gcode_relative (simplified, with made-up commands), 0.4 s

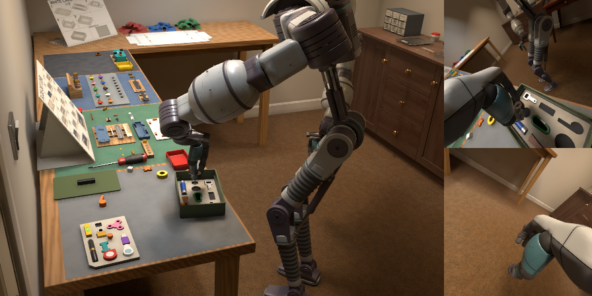R 74 -415 515, 0 -1 -100, 50 -86 1, 60, tips 21 18 153, 30 98 155, 6 98 154. L 193 631 924, 0 0 -100, -8 100 0, 11, tips 22 -36 153, 23 -81 154, 9 -55 83. Base. Camera -431 1791 1676, 38 -81 -45, -90 -43 2

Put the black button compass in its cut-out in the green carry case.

T1 G91 G1 X0.0 Y0.0 Z0.0 A0.0 B0.0 C0.0 S60.0
T2 G91 G1 X-2.3 Y0.8 Z0.4 A0.0 B0.0 C0.0 S0.0
